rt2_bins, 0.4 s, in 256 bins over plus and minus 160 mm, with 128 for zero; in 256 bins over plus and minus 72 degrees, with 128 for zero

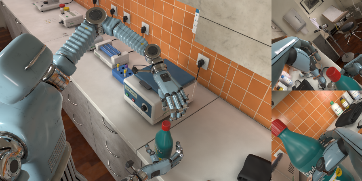R 508 121 133, -19 97 -12, 98 19 0, 108, tips 16 23 126, 25 155 127, 7 155 127, -11 156 122, -28 156 103. L 515 158 311, 11 -18 -98, -49 84 -21, 56, tips 16 -53 128, 25 -125 127, 6 -125 127, -11 -126 122, -27 -129 106. Camera 470 -483 972, -10 75 -66, 99 14 0

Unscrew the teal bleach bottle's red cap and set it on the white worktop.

0 125 145 125 129 128 127 9 128 134 129 128 122 129 128 123 128 128 124 128 128 126 130 128 127 130 128 128 128 123 128 128 128 128 128 128 128 128 128 128 128 128 128 128 128
